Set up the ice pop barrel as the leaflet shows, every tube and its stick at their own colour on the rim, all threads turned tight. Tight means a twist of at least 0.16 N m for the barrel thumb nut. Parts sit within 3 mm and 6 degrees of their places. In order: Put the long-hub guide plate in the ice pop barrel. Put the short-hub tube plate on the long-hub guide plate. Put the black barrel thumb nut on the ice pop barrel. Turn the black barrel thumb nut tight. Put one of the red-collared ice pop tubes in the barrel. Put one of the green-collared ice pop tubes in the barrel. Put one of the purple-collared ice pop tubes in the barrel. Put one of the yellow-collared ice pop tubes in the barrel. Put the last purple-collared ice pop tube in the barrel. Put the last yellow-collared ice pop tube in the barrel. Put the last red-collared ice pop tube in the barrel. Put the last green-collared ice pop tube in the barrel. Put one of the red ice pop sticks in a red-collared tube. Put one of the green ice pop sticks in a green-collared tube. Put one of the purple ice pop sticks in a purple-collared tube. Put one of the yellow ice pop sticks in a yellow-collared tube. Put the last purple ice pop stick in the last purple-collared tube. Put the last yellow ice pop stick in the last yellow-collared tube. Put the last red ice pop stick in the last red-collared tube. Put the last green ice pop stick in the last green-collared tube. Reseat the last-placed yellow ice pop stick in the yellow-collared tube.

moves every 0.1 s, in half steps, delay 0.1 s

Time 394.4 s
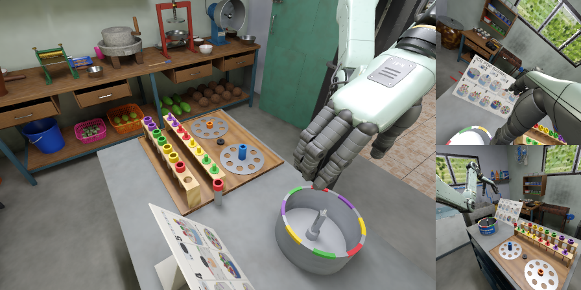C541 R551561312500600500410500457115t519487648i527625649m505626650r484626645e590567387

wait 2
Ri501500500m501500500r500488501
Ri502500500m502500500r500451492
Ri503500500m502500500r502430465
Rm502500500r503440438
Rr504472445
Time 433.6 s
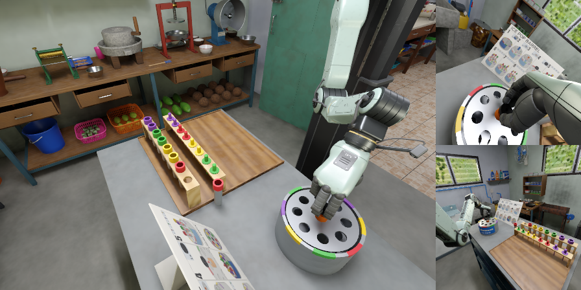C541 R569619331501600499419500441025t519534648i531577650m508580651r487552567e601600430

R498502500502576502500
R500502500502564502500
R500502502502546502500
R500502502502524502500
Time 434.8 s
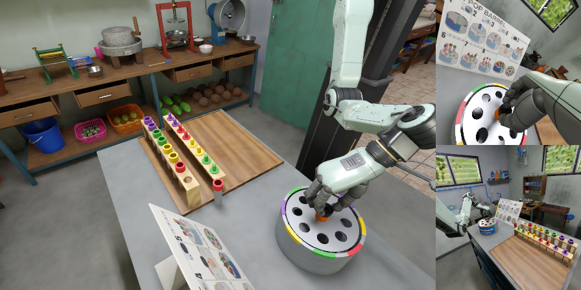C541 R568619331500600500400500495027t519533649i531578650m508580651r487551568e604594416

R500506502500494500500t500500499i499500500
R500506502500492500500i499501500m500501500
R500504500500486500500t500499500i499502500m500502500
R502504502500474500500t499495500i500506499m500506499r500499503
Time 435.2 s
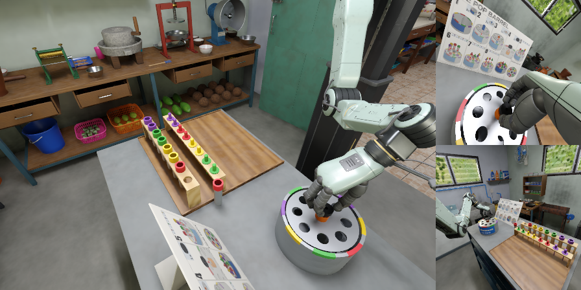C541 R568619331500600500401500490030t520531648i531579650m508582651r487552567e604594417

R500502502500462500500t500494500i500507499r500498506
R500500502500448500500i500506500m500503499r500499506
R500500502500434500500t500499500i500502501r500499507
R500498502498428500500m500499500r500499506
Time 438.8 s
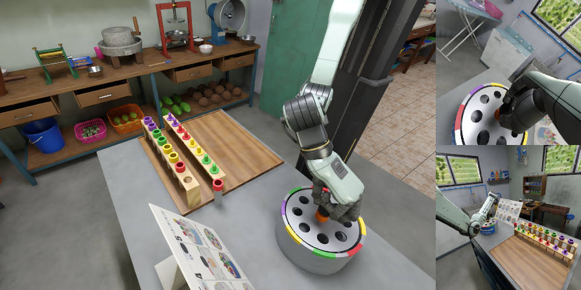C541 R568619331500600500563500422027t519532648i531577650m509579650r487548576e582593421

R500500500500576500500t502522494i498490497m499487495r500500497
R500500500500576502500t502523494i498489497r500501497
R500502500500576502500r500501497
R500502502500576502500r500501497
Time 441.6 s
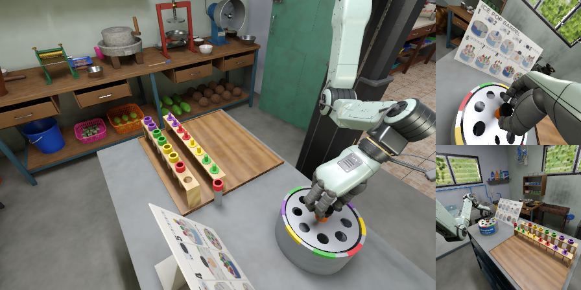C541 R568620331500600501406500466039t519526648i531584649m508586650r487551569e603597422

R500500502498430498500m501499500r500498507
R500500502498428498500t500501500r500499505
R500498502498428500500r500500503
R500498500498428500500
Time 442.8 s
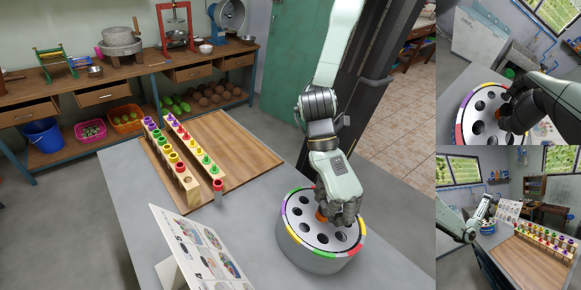C541 R569620332499600500541500409040t519527649i531586650m509586650r487548579e588598429

R498498500502430498500
R498498500500432498500
R498498500500444498500
R498498500502460498500
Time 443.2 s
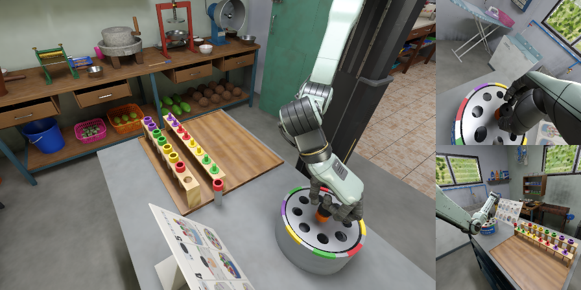C541 R568620332500600499581500442040t519527649i531586650m509586650r487548579e580591418

R500498500502478500500
hold
hold
hold
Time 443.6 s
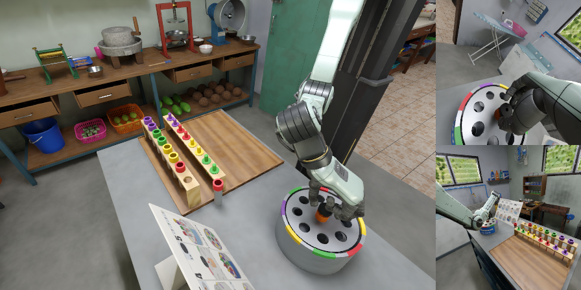C541 R568620332500600500589500454040t519527649i531586650m509586650r487548579e578587413

R498500500500502500500t500502500i500499500m500499500
R498500500500504500500t500505500i500496500m500495500
R500500500500506500500i500496500
R502500500500506500500t500505500i500496500m500495500
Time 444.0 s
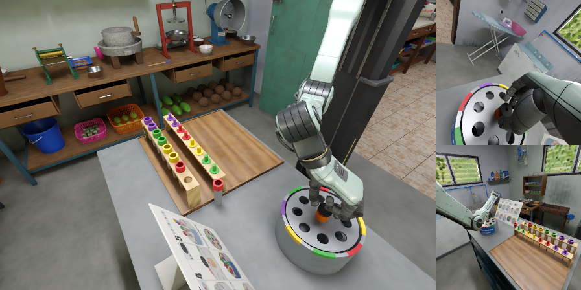C541 R568620332500600500588500452034t520530649i531583650m509583650r487548579e578587414

R502500502500504500500t500501500i500496500m500495500
R500500502500504500500t500499500i500496500m500501500
R500502500500506500500i500496500
R500502500500510500500i500495500
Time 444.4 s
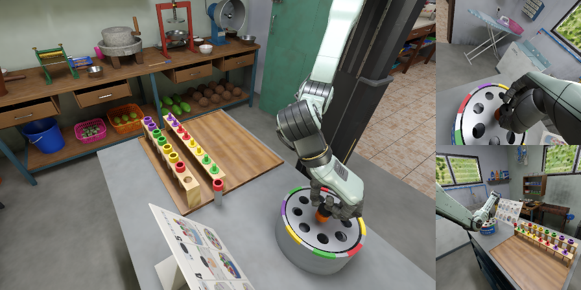C541 R568620332500600500586500449031t519530649i531579650m509581650r487548579e578588414

R500500500500516500500t501507499i499498500m499496500
R498498500500522500500t501515497i499496498m499492498r500500497
R498500500500532500500t501513497m500493498r500500496
R500500500500546500500t501512497i499494498
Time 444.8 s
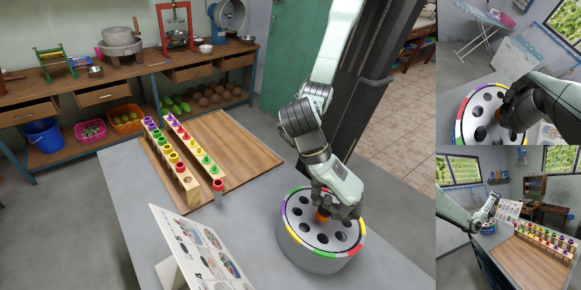C541 R568620332500600501577500437028t519532649i531578650m508580650r487549578e580590417

R502500500498562500500t501514496i499493498m500492497r500500497
R502500500498572502500t501516496i499492498m499491497r500500497
R502500500500576502500t502519495i499491498m499490497r500500497
R500500498500576500500t503521494i498490497m499489496r500501497
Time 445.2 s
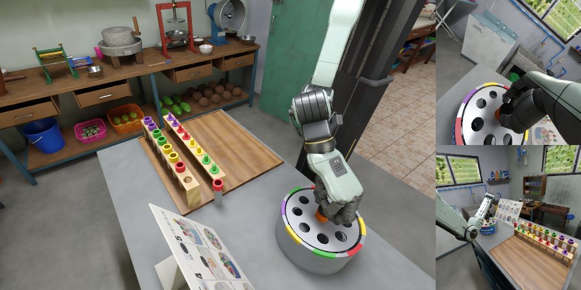C541 R568620332500600500538500407027t519533648i531577649m508580650r487549574e586597426

R500500498500576500500t503524493i498489497m500488496r500501497
R500500500500574502500r500501497
R500500500500574502500r500501497
R500500500500574502500m500488495
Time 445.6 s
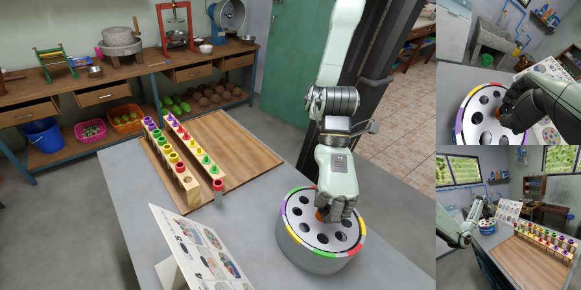C541 R569620331500600500481500402026t519533648i531577650m508580650r487550570e594601434

R500500500500574502500
R500500500500574500500r500502499
R500500500500574500500
R500500500502576502500
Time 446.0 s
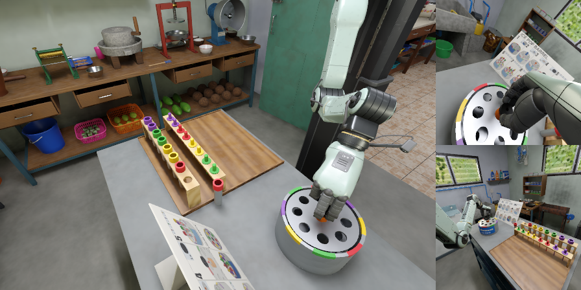C541 R568620331501600499430500428026t519533648i531577650m508580650r487551568e600601433

R500500500502576502500
R500500500502576500500
R500498500502564500500
R500498500502548500500
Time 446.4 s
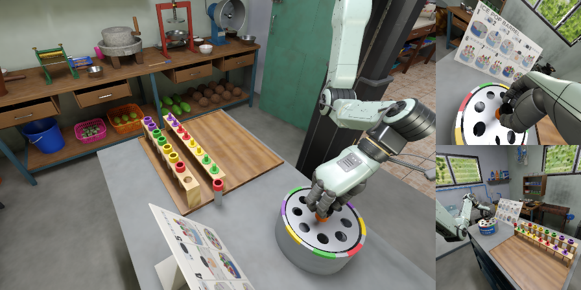C541 R568620331500600499402500478026t519533648i531577650m508580650r487552567e603597422

R500498502500528500500
hold
Rt503520494i498490497m499489496
Rt504523493i498489496m499488495
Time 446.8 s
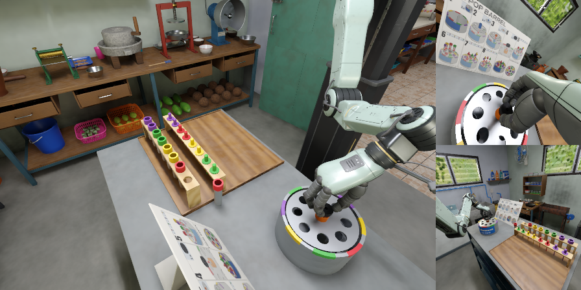C541 R568620331500600499400500496026t519533648i531577650m508580650r487552567e604594417

Rt503521494i498490497m499489496
R500500502502498500500t501510498i499495499m500495499
R500500500502496500500t499500500i500500501m501500500
R500500502500494500500t499499500i500501500m501501500
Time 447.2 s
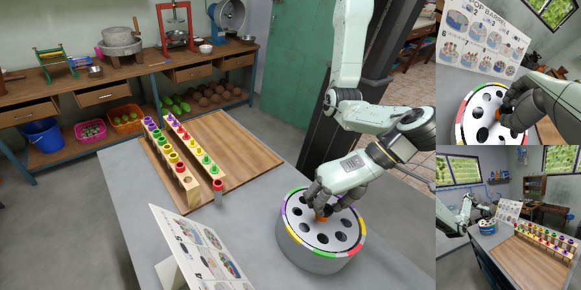C541 R568620331500600500400500495027t519533648i531578650m508580650r487552567e604594416

R500500502500494500500
R500500500500492500500t499499499i500501499m500501499
R502500500500488500500t500498500i500501500m500502500
R502500502500478500500t500495500i500506500m500505500r500499502
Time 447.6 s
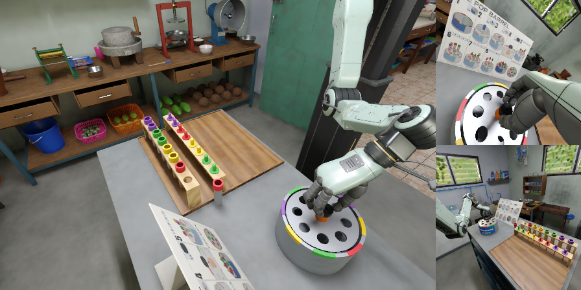C541 R568620331500600500401500489031t519531648i531580650m509582650r487552567e604594417

R500500502500464498500i499507500m500505500r500498506
R500500500500448498500t500497500m500503500
R500500502498436500500i500502500m499500500r500499507
R500500502498430500500t501500500i500499500r500499506
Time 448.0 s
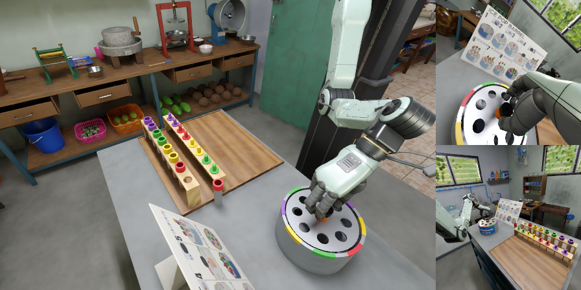C541 R569620331500600501409500458041t519526648i530587650m509587650r487550573e603598424

R500500502498428500500i500499500m500499500r500498505
R500500500498428498500r500499503
R500500500500428498500
R498498502500430498500r500500501
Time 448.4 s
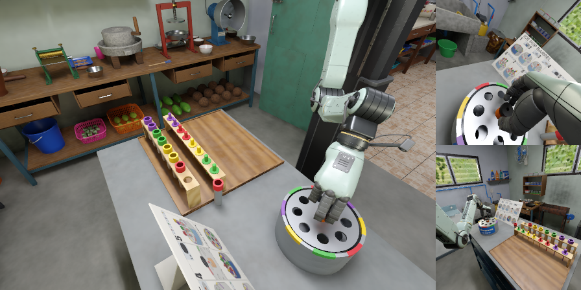C541 R569620331500600501445500417040t520526648i531586650m508586650r487548579e600601433

R498500502498430498500
R498500502498428498500
R498500502500428498500
R498500500500428498500
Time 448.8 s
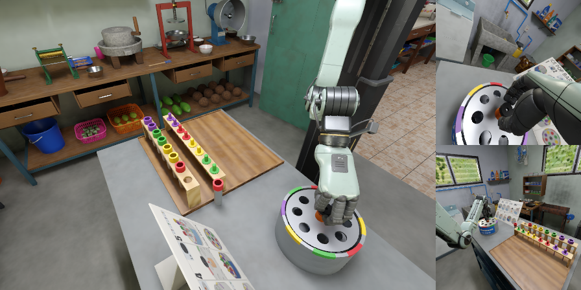C541 R569620331499600500497500400040t520526648i531586650m508586650r487548580e594601434

R498500500500428498500
R498498500500428498500
R498498500500428498500
R498498500500430498500
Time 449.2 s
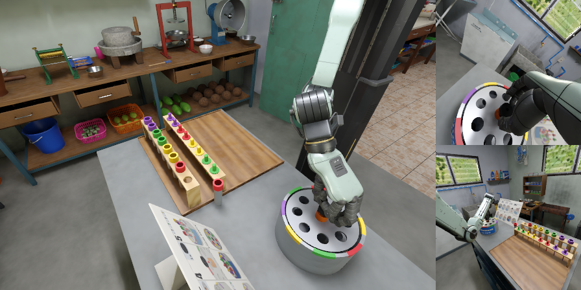C541 R568620331499600500550500413040t520526648i531586650m508586650r487548580e587597427

R498500500502430498500
R500498500502440500500
R500498500500454500500
R500498502500472498500
